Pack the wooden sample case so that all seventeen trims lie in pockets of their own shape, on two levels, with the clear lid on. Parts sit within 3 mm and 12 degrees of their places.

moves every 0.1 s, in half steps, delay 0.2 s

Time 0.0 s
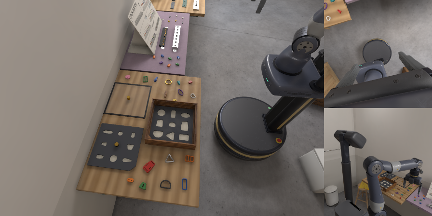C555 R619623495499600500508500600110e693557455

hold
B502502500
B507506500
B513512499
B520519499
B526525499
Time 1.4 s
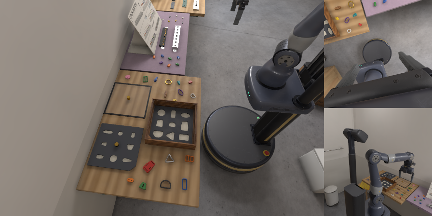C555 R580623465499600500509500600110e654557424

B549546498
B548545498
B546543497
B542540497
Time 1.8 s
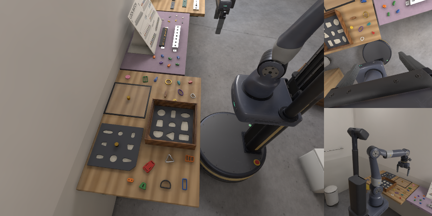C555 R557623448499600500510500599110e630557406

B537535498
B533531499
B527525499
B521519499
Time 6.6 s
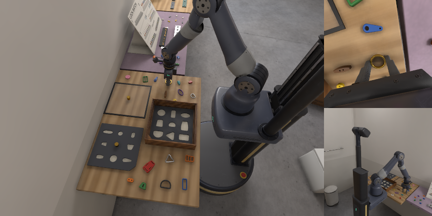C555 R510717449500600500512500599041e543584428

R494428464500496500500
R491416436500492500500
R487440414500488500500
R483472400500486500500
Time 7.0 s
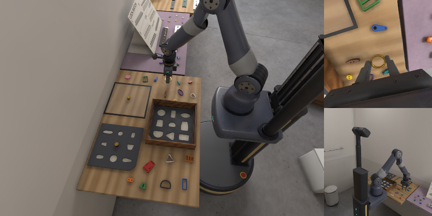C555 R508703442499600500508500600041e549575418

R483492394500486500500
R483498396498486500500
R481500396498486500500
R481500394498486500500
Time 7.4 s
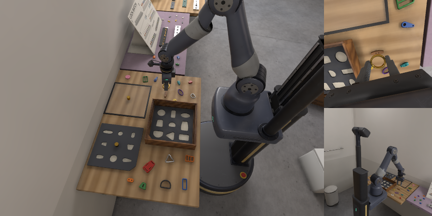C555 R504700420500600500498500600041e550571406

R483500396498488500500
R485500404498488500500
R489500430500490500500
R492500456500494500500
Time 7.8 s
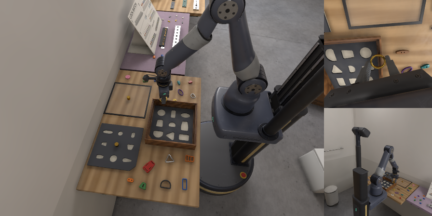C555 R500700397500600500488500599041e548571394

R496500482
hold
hold
R502498500
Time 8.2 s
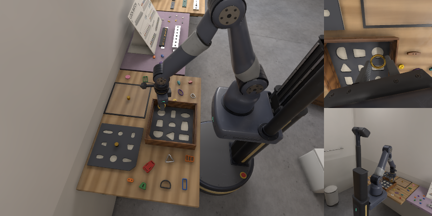C555 R499700391500600500485500599041e547571391

R502502500
R502524500
R500548500
R500562500
R500558500500500502500
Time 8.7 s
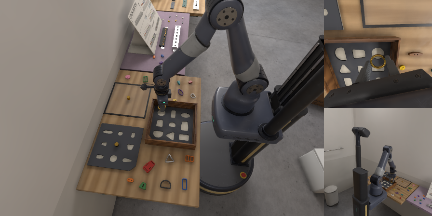C555 R499705391500600500485500599041e543574391

R500538500
R500518500
hold
hold
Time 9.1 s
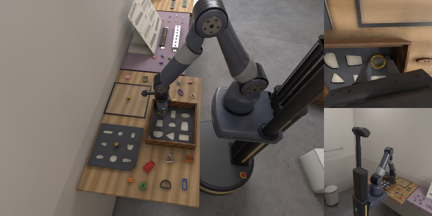C555 R499714391499600500486500599041e536579391

hold
hold
hold
R504500502
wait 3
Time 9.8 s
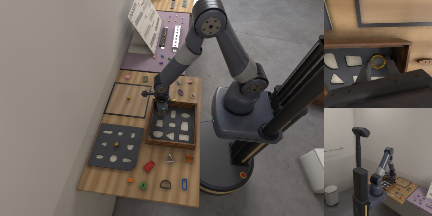C555 R499714391499600500486500599041e536579391

R500498502500500500510
R500498502500500500506
hold
R502498500
R502496500
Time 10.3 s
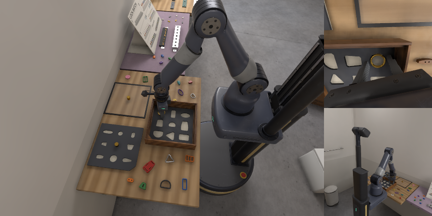C555 R499714391500600500486500599047e536579391

R502494500
R502484500
R502464502
R500444504498498500500
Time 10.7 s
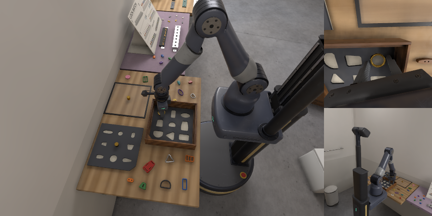C555 R499713391500600500486500599047e537578391

R498428510498494500500
R488438534500480500500
R473468568500460500500
R463492594500444500497
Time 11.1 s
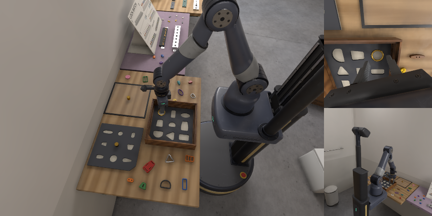C555 R498701393499600499482500598047e547572393

R459500608500436500500
R459500610502434500500
R457500610502432502500
R457500610502432502500
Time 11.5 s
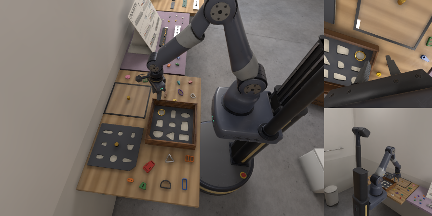C555 R490699413500600499443501582044e543575404

R457500612502432500500
R457514612500432500500
R459540606500436500500
R465556590502444502500
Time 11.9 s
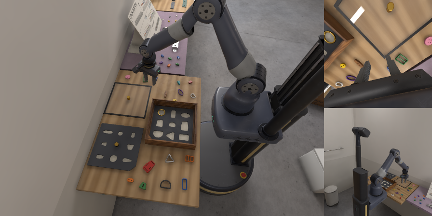C555 R481699437500600500410500543044e537583416

R477556558502462502500
R490540530502480502500
R496518510
hold
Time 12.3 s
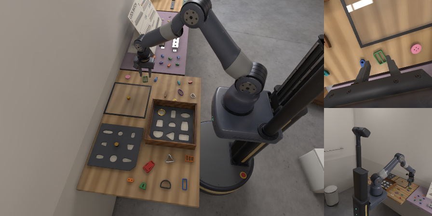C555 R474710454500600500400500509044e530595426

R502498498
hold
R502500500500492500500
R500500500500476500500
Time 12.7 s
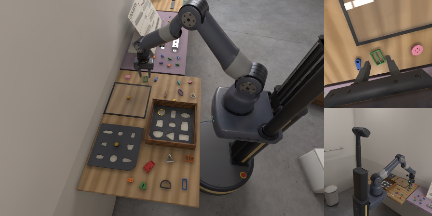C555 R474711455499600500400499508044e530596426

R500510500500474500500
R502526500500484500500
R502532500
R502520500
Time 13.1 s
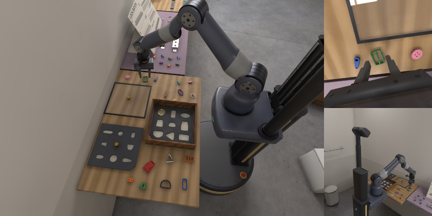C555 R474713455499600500400499493044e529598426

R502508498500500500483
hold
hold
hold
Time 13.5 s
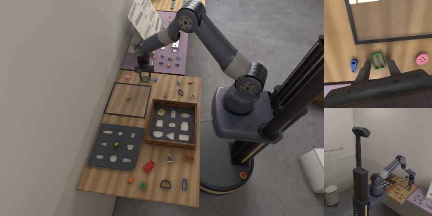C555 R474717455499600500400499492036e528599427

hold
R502498500500500500494
R502486500
R502466500
R508442486500494500500
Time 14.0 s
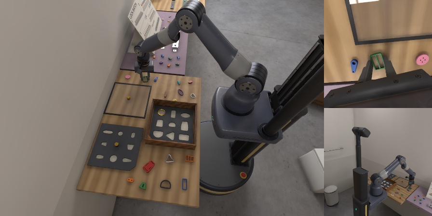C555 R474716455500600500400500492031e528599427

R520422464500486500500
R537430434500476500500
R553462405500464500500
R561488389500456500500
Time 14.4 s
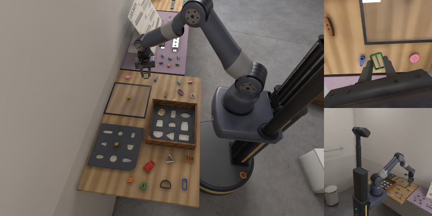C555 R478703447499600500402499482031e535587420

R563498385498454500500
R565500385498454498500
R563500387498456498500
R563498385498456500500
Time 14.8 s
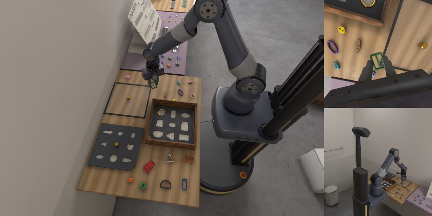C555 R491701422499600500413500450031e542577407

R563498387498456500500
R563500389500456500500
R563500385500454500500
R563500387498454500500
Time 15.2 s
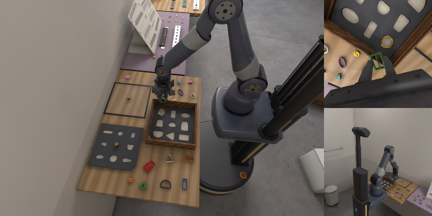C555 R505701397499600501434500424031e549570394

R563498387498456500500
R563498385498456500500
R563500385498454498500
R555510399498460498500
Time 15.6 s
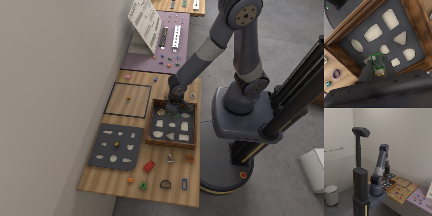C555 R518701372499600501464500407031e556567381

R543528420498470498500
R526546452498482500500
R510558478498490500500
R502550496
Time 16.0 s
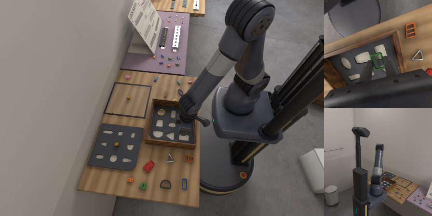C555 R528707355499600500486500401031e555570369

R500528500
R500510502
R500502502
hold
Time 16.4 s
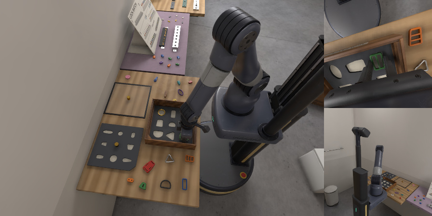C555 R528714354500600500488500401031e549574365

hold
R500498500500500500510
R500498502500500500506
R500496502
R502490502
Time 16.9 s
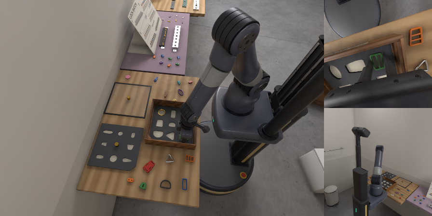C555 R528714354500600500488500401041e549575365

R502472502
R500454500
R494436488
R486430468500502500511
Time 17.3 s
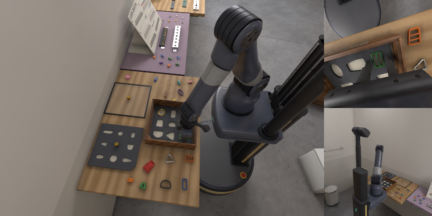C555 R528710354500600500488500401037e554571368

R475452436
R461484408
R455500392500500500500
R453500388
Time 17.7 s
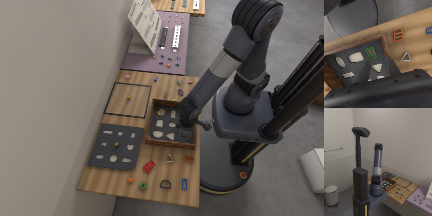C555 R524699344499600500487500401048e560568366

R453498388
R451502388498502500500
R453526392
R459550400
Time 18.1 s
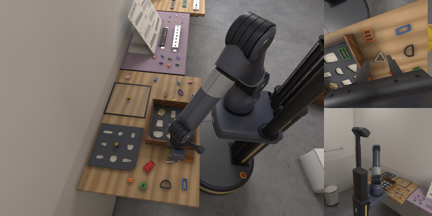C555 R513699319500600500487500401048e554577353

R471558426
R480552456
R492528484
R500508496
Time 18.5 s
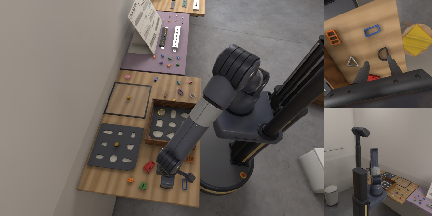C555 R506709299500600500486500401048e547591341

hold
hold
R500514502
R500528502
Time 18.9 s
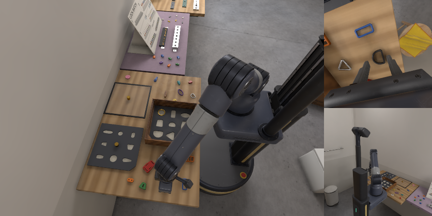C555 R505711298500600499486499401048e546591340

R500528502
R500516500500500500483
R500508502
R502502502
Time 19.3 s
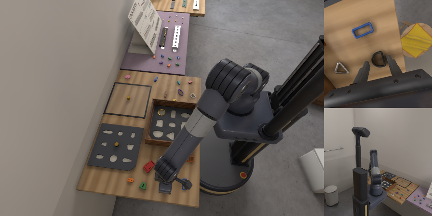C555 R505716298500600499486499401048e544595339

hold
R502496502
R500476502500502500494
R500452506500508500500
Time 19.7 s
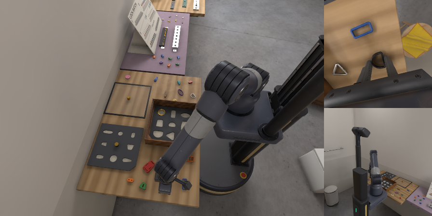C555 R505717298500600499486499401035e544595339

R498428520500526502500
R496416534500548500500
R496440546500564500500
R493472552500576500500
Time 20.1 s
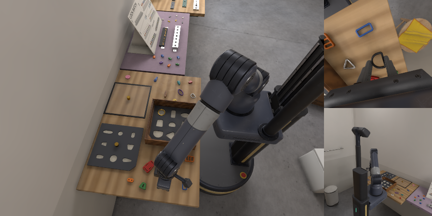C555 R504703302499600499467499406035e548586345

R491494554500580500500
R491500554500580500500
R493498556500580500500
R493498556500580500500
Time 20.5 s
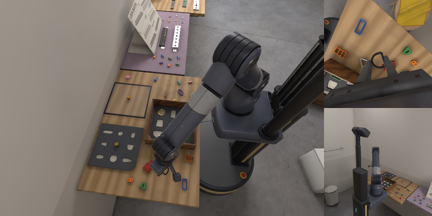C555 R502700313499600499420499440035e548581352

R493498554500580500500
R493500554500580500500
R491500556500582500500
R491498554500580500500
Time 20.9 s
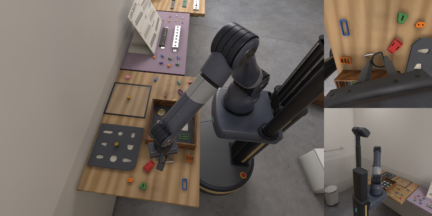C555 R500700325499600499400499496035e548579358

R493498554500578500500
R493498556500580500500
R493500554500580500500
R493498554500580500500
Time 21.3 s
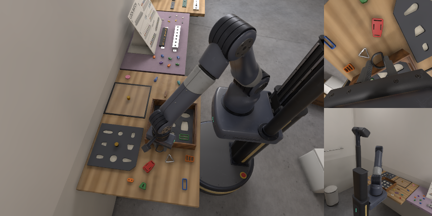C555 R498700337499600499416500554035e547577364

R491498554500580500500
R491498556500580500500
R493500554502580500500
R493504552500578500500
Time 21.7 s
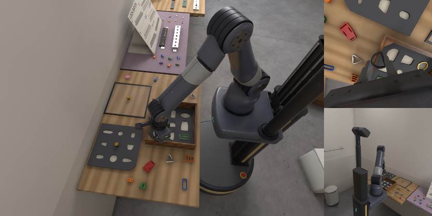C555 R496700348499600499462501593035e546575370

R496524544500562500500
R498546534500546500500
R500558518500524500500
R500556504500508500500
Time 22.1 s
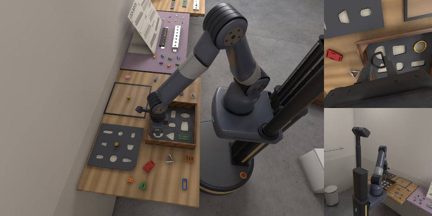C555 R495705358499600500509501600035e541577373

R500538500
R500518500
R502504502
hold
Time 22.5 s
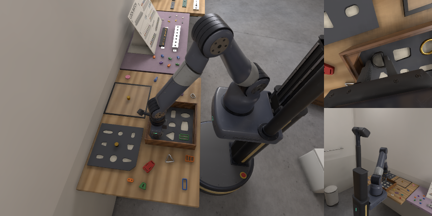C555 R495714358500600500513500599035e536583372

hold
R502498502500500500510
R502496502500500500506
R502494500
R500490500
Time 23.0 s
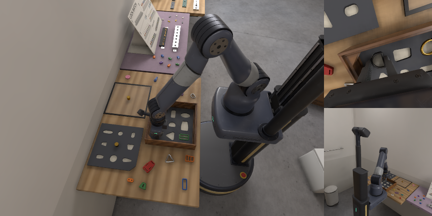C555 R495714358500600500513500599041e536582372

R500474502
R502452500
R508434490500498500500
R514428474500494500510
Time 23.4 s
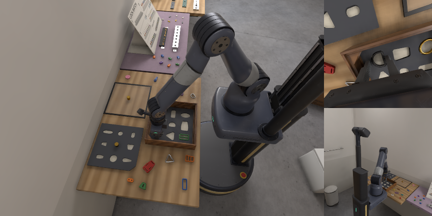C555 R495710358499600500513500599041e539579373

R527454448500488500500
R537484422500484500500
R543498410500482500500
R543504408498480500500
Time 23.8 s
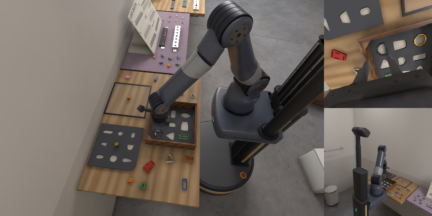C555 R499699349499600500506500600051e548574369

R537526420498482500500
R533550432500486500500
R520558460500492500500
R508550486
